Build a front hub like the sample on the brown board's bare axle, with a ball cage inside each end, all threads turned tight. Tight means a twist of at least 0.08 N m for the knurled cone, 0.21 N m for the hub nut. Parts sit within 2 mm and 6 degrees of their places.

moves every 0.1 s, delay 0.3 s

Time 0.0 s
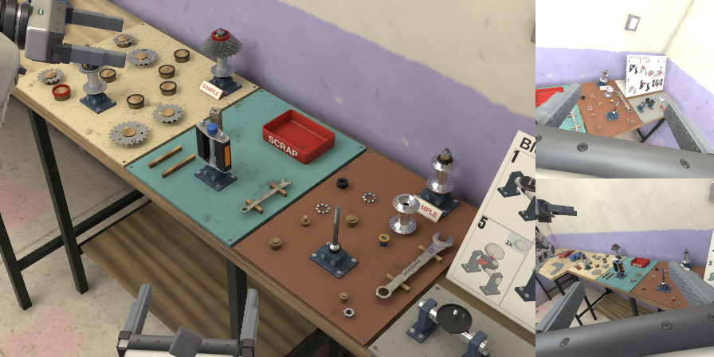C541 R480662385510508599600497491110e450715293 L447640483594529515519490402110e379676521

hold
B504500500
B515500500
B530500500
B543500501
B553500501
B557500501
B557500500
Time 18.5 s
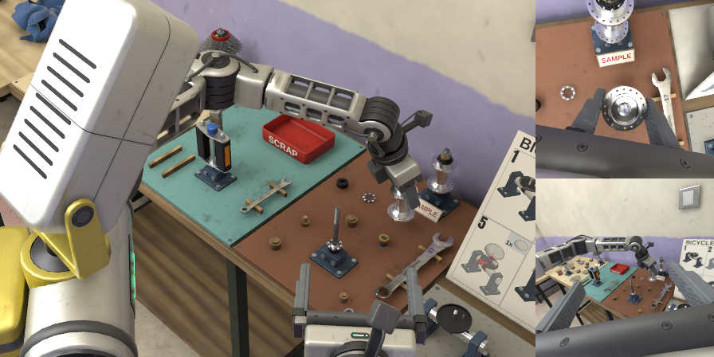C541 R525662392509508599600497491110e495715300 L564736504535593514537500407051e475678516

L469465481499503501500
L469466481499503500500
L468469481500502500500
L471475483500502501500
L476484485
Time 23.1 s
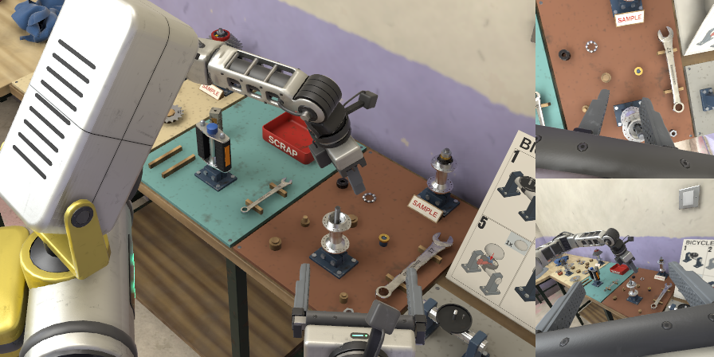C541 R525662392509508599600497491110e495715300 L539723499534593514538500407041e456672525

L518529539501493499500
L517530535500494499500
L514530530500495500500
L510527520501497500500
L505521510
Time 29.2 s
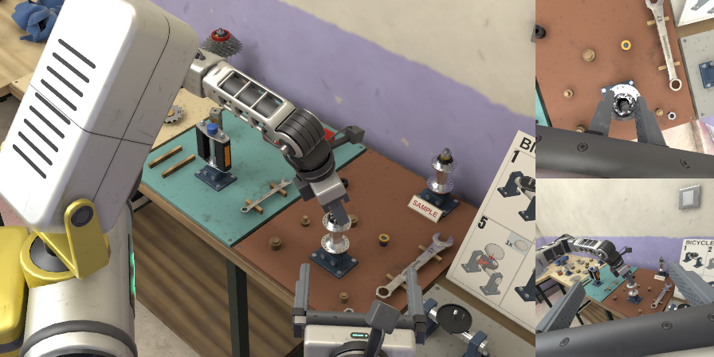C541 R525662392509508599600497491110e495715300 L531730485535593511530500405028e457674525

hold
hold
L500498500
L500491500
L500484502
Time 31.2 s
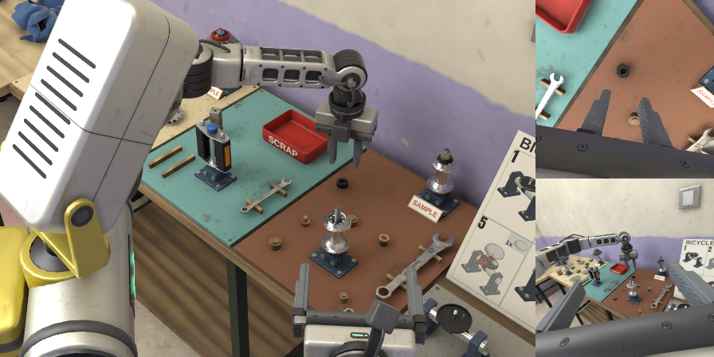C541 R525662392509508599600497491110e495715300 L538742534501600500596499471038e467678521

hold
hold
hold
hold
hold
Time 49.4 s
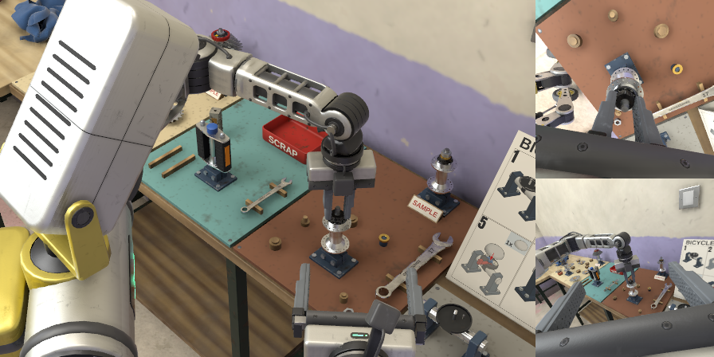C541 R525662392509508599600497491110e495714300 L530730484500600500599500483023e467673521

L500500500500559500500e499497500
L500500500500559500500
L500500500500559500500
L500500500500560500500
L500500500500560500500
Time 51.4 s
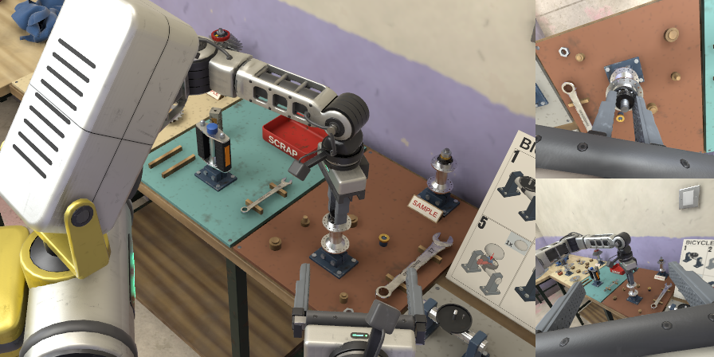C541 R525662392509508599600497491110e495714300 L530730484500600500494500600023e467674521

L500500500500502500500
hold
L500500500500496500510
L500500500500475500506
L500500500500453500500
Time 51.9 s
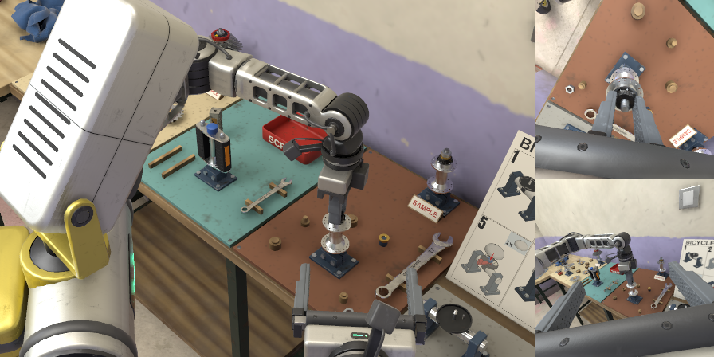C541 R525662392509508599600497491110e495714300 L530730484500600500536500593023e467674521

L500501500500443500500e500496499
L500500500500441500500
L500499500500440500500
L500500500500440500500
L500501500500441500500
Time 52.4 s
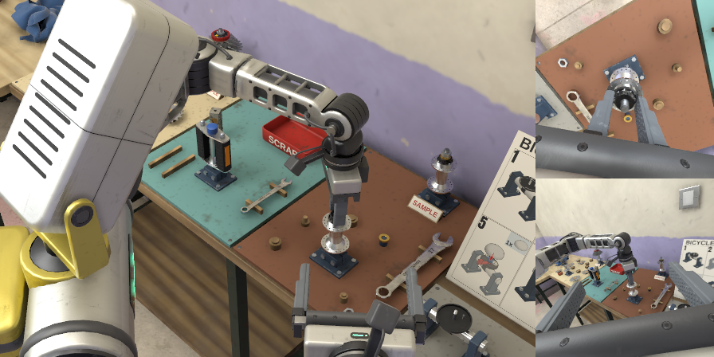C541 R525662392509508599600497491110e495714300 L530731484500600500468500595029e468673520

L500500500500441500500
L500500500500441500500
L500500500500440500500e499498500
L500500500500440500500
L500500500500441499500
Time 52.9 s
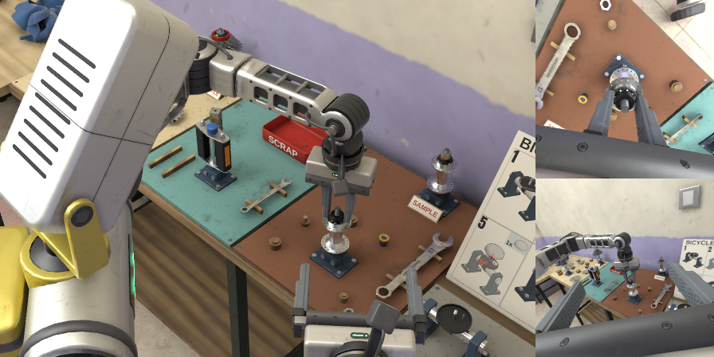C541 R525662392509508599600497491110e495714300 L530730484500600500401500512029e468674520

L500500500500441499500
L500500500500441500500e499498500
L500500500500441500500
L500500500500440500500
L500500500500440500500
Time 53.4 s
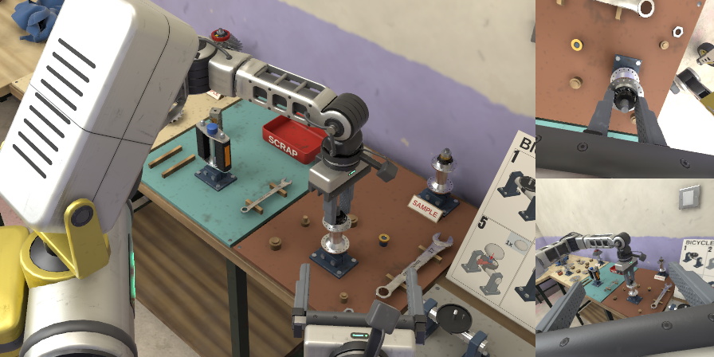C541 R525662392509508599600497491110e495714300 L530731484500600500437500422029e467674521

L500500500500441500500e499497500
L500500500500441500500
L500499500500441500500
L500500500500441500500
L500501500500441500500
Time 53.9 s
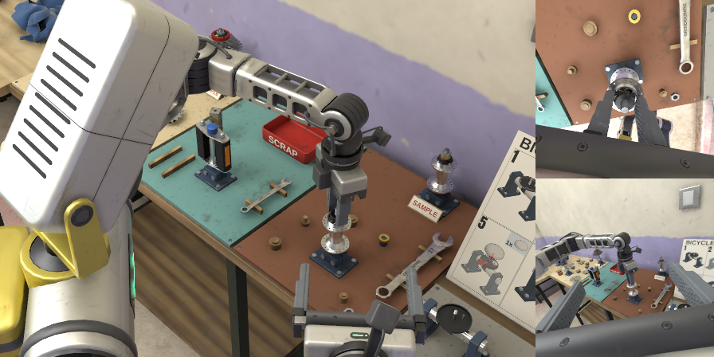C541 R525662392509508599600497491110e495714300 L530731484500600500553500415029e467673521

L500500500500440500500
L500500500500440500500e501497499
L500500500500441500500
L500500500500449500491
L500500500500490500500
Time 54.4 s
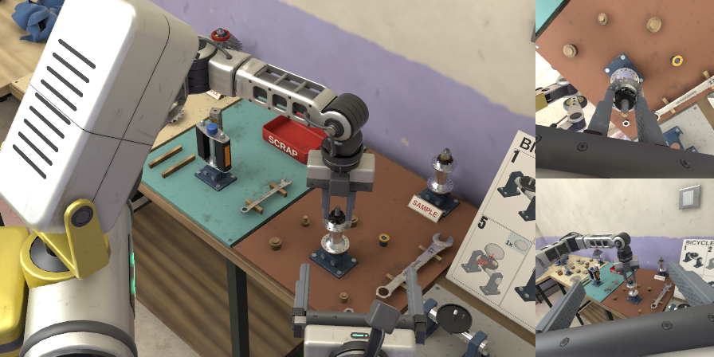C541 R525662392509508599600497491110e495714300 L530731484500600500600500499029e467674521

L500500500500535500500
L500500500500556500500
L500500500500559500500
L500500500500559500500e499497500
L500500500500560500500
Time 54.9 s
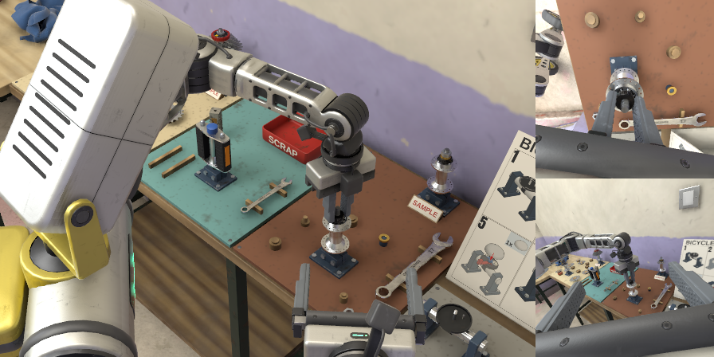C541 R525662392509508599600497491110e495714300 L530731484500600500596500527023e467674521

L500500500500560500500
L500500500500559500500
L500500500500559500500
L500500500500559500500
L500500500500559500500e499496500
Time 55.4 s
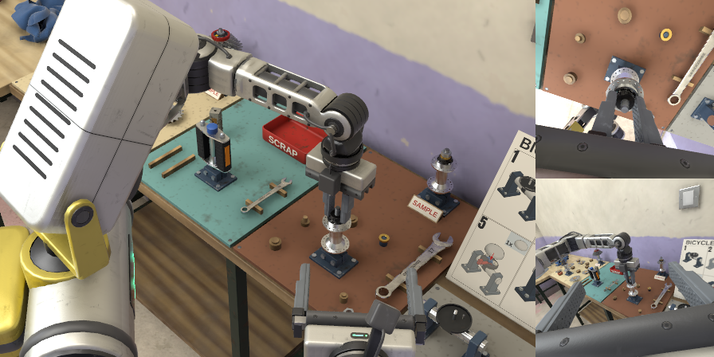C541 R525662392509508599600497491110e495714300 L530731484500600500574500433023e467673521

L500500500500560500500
L500500500500560500500
L500500500500559500500
L500500500500559500500
L500500500500560500500
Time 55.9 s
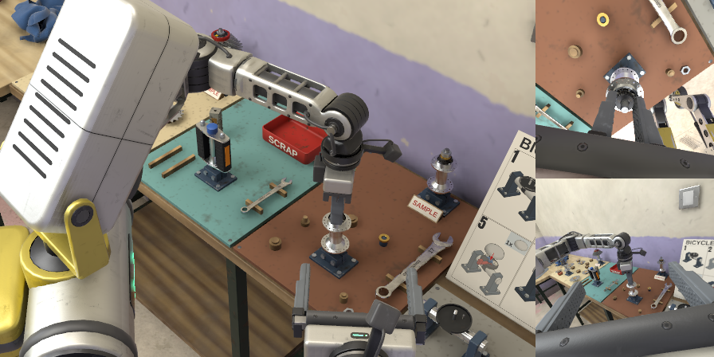C541 R525662392509508599600497491110e495714300 L530731484500600500472500404023e467673521

L500500500500560500500
L500500500500559500500e499499500
L500500500500559500500
L500500500500559500500
L500500500500560500500
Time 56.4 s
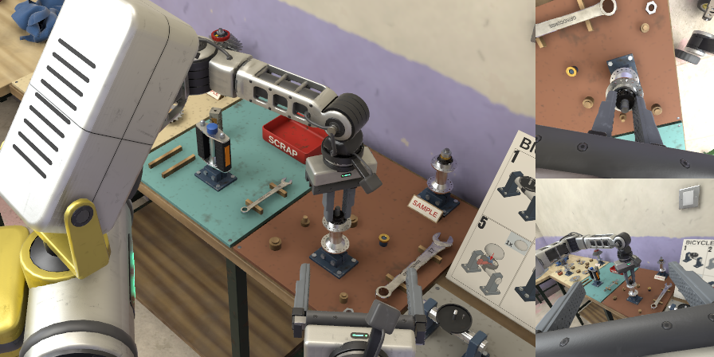C541 R525662392509508599600497491110e495714300 L530731484500600500401500484023e468674521

L500500500500560500500e500497499
L500500500500559500500
L500500500500559500500
L500500500500559500500
L500500500500555500500
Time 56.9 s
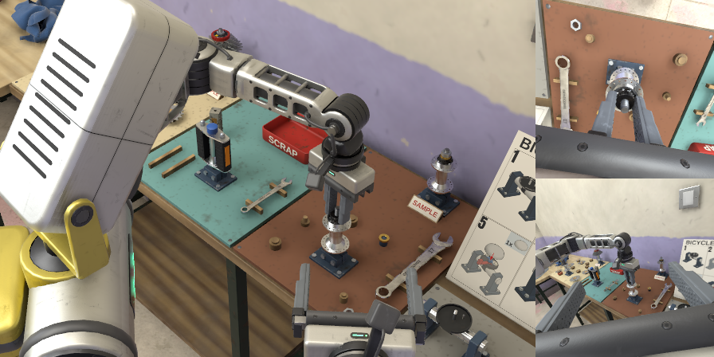C541 R525662392509508599600497491110e495714300 L530731484500600500452500588023e468673520

L500500500500535500500
L500500500500513500500
hold
hold
L500500500500475500506
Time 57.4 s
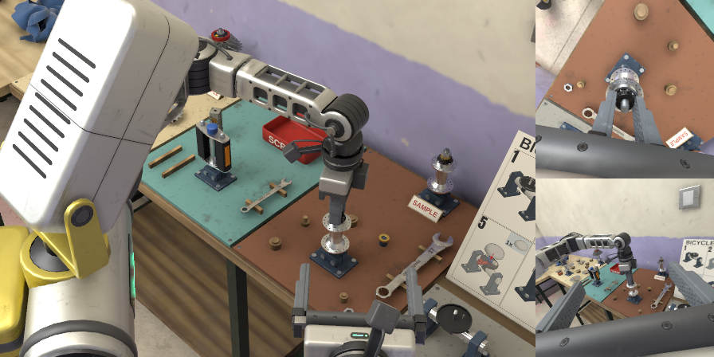C541 R525662392509508599600497491110e495714300 L530731484500600500534500594023e468674521

L500500500500450500500e499497499
L500500500500441500500
L500500500500441500500
L500500500500441500500
L500500500500440500500
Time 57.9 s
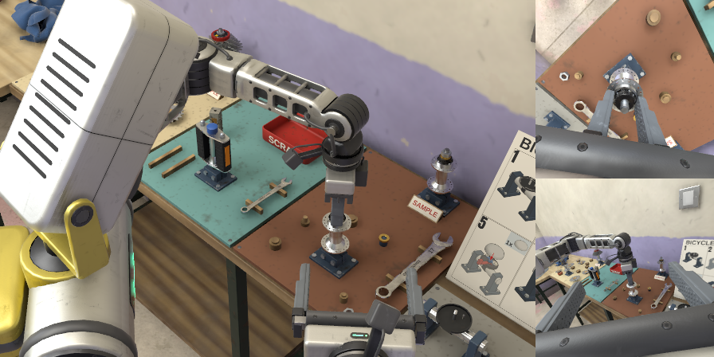C541 R525662392509508599600497491110e495714300 L530731484500600500489500599029e468674520

L500500500500440500500e499497500
L500500500500441500500
L500499500500441499500
L500500500500440500500
L500500500500440500500
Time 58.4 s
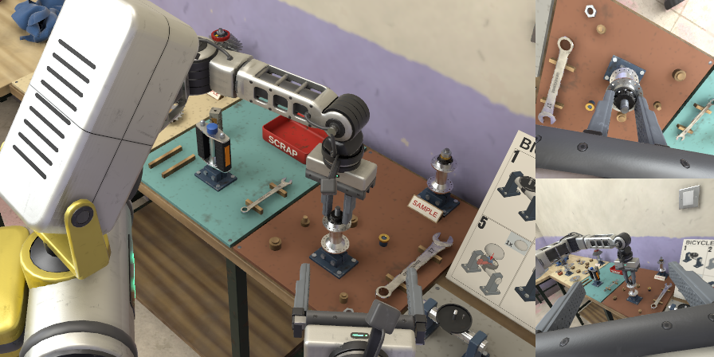C541 R525662392509508599600497491110e495714300 L530731484500600500406499533029e468673520

L500500500500441500500
L500500500500441500500e499498500
L500500500500441500500
L500500500500441500500
L500500500500441500500
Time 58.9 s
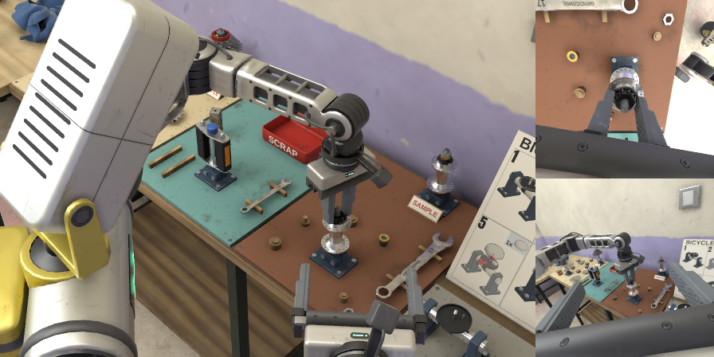C541 R525662392509508599600497491110e495714300 L530731484500600500421500438029e468674521

L500500500500440500500e500496499
L500500500500440500500
L500500500500441500500
L500500500500441500500
L500500500500441500500
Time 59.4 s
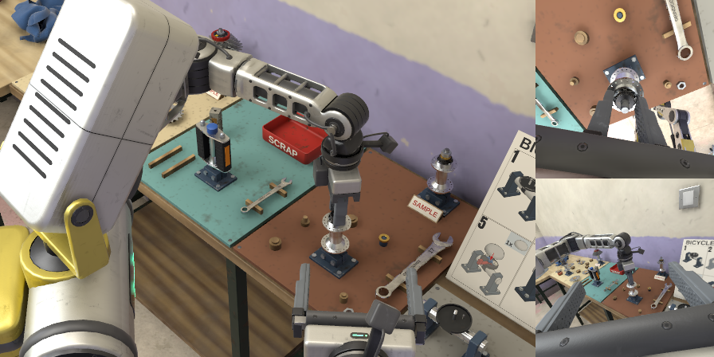C541 R525662392509508599600497491110e495714300 L530731484500600500522500402029e467673521

L500500500500441500500
L500500500500440500500
L500500500500440500500e501496499
L500500500500441501500
L500500500500449500491
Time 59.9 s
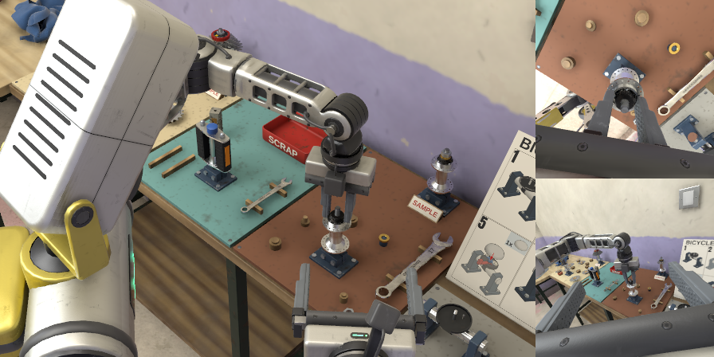C541 R525662392509508599600497491110e495714300 L530731484501600500599499488029e467674521

L500500500500490500500
L500500500500535500500
L500500500500556500500
L500500500500559500496
L500500500500559500500
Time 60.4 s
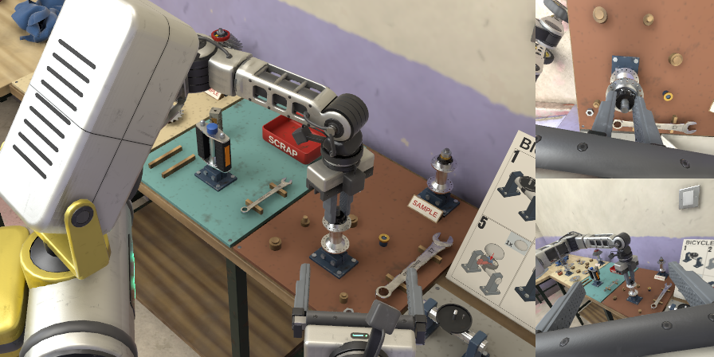C541 R525662392509508599600497491110e495714300 L530731484500600500584500555023e467673521

L500500500500560500500e499496500
L500500500500560500500
L500500500500559500500
L500500500500559500500
L500500500500559500500
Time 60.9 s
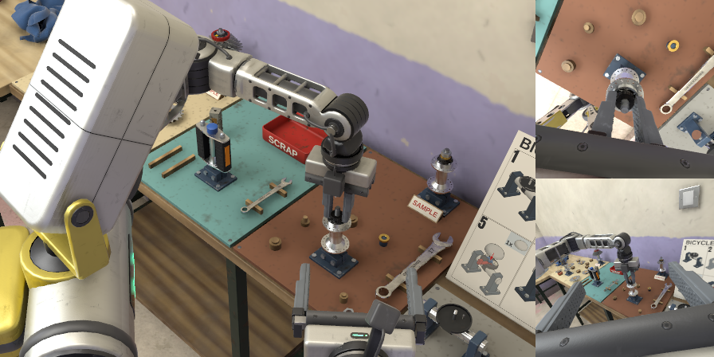C541 R525662392509508599600497491110e495714300 L530731484500600500587500451023e467673521

L500500500500559500500
L500500500500560500500
L500500500500560500500e499499500
L500500500500559500500
L500500500500559500500
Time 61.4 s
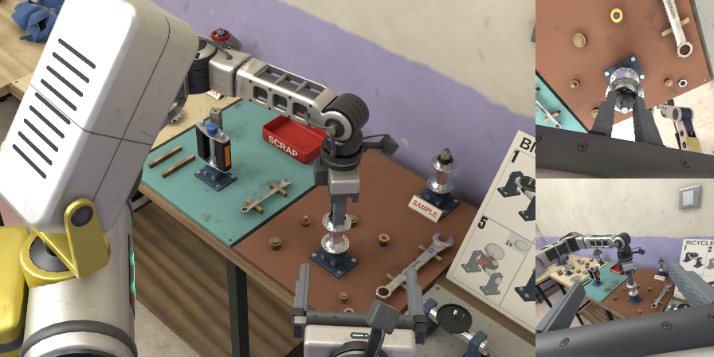C541 R525662392509508599600497491110e495714300 L530731484500600500494500400023e467674521

L500500500500560500500
L500500500500560500500e499498500
L500500500500559500500
L500500500500559500500
L500500500500559500500
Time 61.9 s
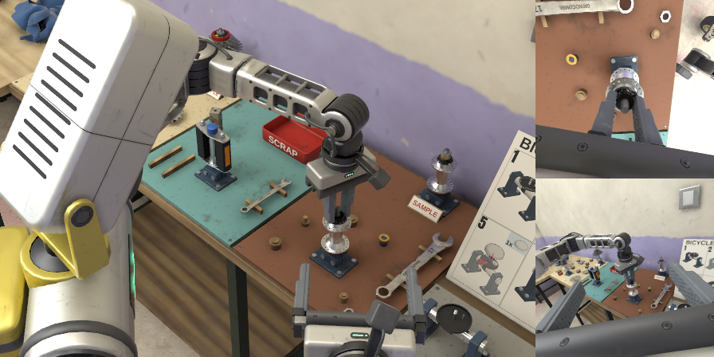C541 R525662392509508599600497491110e495714300 L530731484500600500407500462023e468674521

L500500500500559500500
L500500500500560500500e500498499
L500500500500560500500
L500500500500559500500
L500500500500559500500
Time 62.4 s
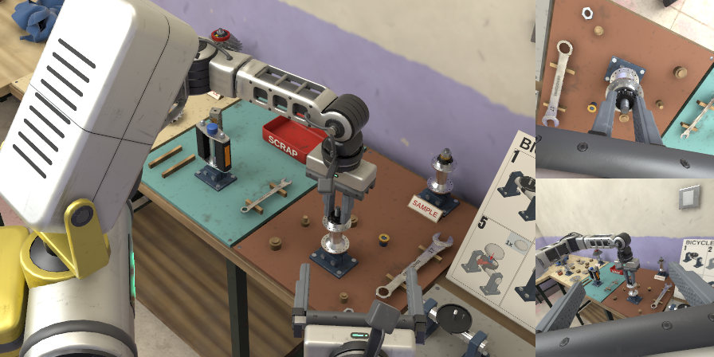C541 R525662392509508599600497491110e495714300 L530731484500600500433500575023e468674521

L500500500500555500500
L500500500500535500500
hold
L500500500500502500500
hold
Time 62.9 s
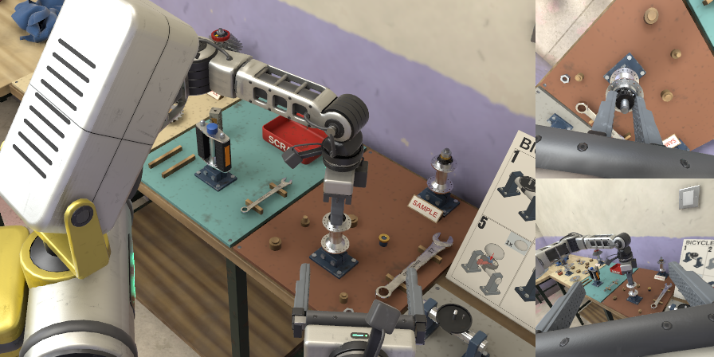C541 R525662392509508599600497491110e495714300 L530731484500600500531500595023e467674521

L500500500500496500510
L500500500500475500506e499496499
L500500500500453500500
L500500500500443500500
L500500500500441500500
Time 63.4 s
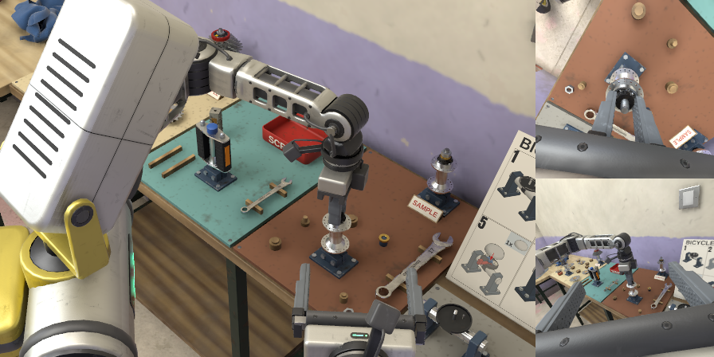C541 R525662392509508599600497491110e495714300 L530731484500600500529500596033e467674521

L500500500500440500500
Re501500500 L500500500500440500500e500498500
L500500500500441500500
L500500500499441500500
L500500500499441500500
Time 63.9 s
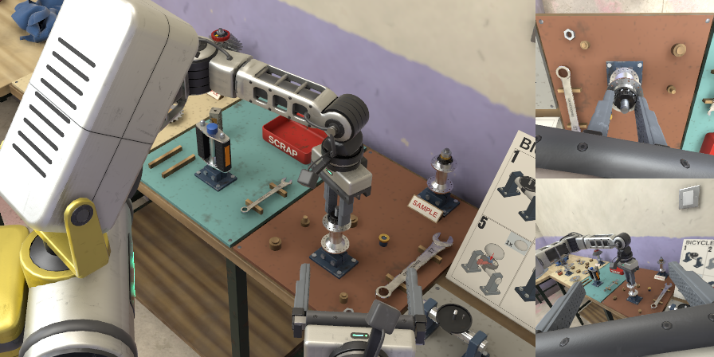C541 R525662392509508599600497491110e495714300 L530731484500600500438500578029e468674520

L500500500500440500500
L500500500500440500500e500498499
L500500500500441500500
L500500500500441500500
L500500500500441500500
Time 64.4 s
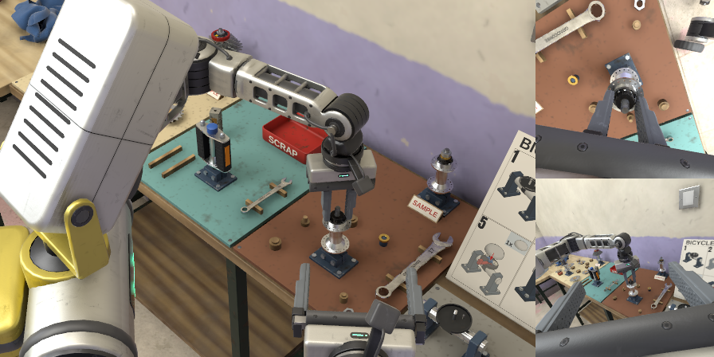C541 R525662392509508599600497491110e495714300 L530731484500600500406500467029e467674521

L500500500500441500500e499498500
L500500500500441500500
L500500500500440500500
L500500500500440500500
L500500500500441500500
